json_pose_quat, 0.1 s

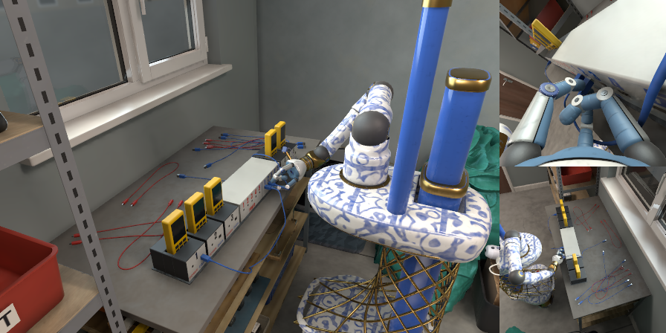R 394 -11 812, 49 85 -18, 17 -29 -94, 13, tips 0 -4 142, -18 -11 96, -7 16 146. Base. Camera -93 1055 1501, 43 -77 -47, -88 -47 -4
{"arm": {"position": [0.394, -0.011, 0.812], "rotation": [0.590, -0.762, 0.087, -0.254], "gripper": 0.013, "thumb": [0.000, -0.004, 0.142], "index": [-0.018, -0.011, 0.096], "middle": [-0.007, 0.016, 0.146]}, "base": [0.000, 0.000, 0.000]}

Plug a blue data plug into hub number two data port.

{"arm": {"position": [0.398, -0.011, 0.811], "rotation": [0.589, -0.761, 0.083, -0.258], "gripper": 0.014, "thumb": [0.000, 0.015, 0.128], "middle": [0.004, -0.008, 0.135]}}
